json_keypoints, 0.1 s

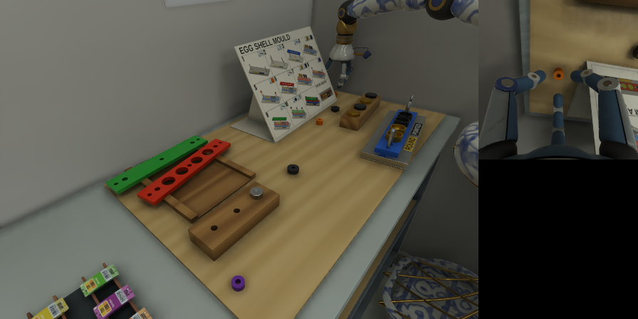R 680 -213 67, 1 -1 -100, 32 95 0, 46, tips 0 -31 147, 27 16 146, -26 15 147. Base. Camera 203 824 425, 60 -58 -55, -72 -70 -5
{"arm": {"points": [678.9, -212.8, 186.8, 669.8, -244.6, 66.8, 690.9, -182.3, 66.7], "thumb": [0.0, -31.3, 146.9], "index": [26.9, 15.6, 146.2], "middle": [-26.3, 15.0, 146.5]}, "base": [0.0, 0.0, 0.000]}

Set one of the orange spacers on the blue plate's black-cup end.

{"arm": {"points": [682.0, -212.4, 186.0, 673.8, -243.9, 65.9, 695.2, -181.6, 66.2], "thumb": [0.0, -31.0, 147.0], "index": [26.1, 15.8, 146.2], "middle": [-25.6, 15.0, 146.5]}, "base": [0.0, 0.1, 0.000]}
